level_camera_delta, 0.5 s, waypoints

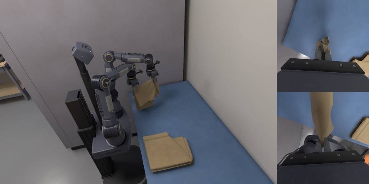R -142 759 1078, 0 100 0, 57 0 -82, 7. L 31 765 1199, 12 99 8, 57 0 -82, 8. Base. Camera 1049, -8 58 81, 99 14 0

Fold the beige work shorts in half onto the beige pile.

R501500501500500500499 L500500501500499500497 B501493487
